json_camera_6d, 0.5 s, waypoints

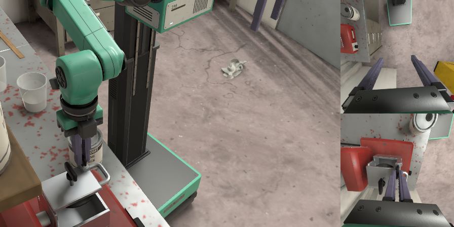R -190 94 852, -12 73 67, 80 -33 50, 7. L 231 -228 959, -12 73 67, 68 -44 59, 80. Camera 1710, 12 -73 -67
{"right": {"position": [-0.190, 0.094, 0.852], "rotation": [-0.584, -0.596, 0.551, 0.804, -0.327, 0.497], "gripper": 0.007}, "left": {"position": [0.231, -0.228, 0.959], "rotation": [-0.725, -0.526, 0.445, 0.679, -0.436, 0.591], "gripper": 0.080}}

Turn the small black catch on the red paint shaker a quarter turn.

{"right": {"position": [-0.188, 0.094, 0.855], "rotation": [-0.703, -0.538, 0.465, 0.702, -0.418, 0.577], "gripper": 0.000}, "left": {"position": [0.231, -0.227, 0.959], "rotation": [-0.725, -0.526, 0.445, 0.679, -0.435, 0.592], "gripper": 0.080}}
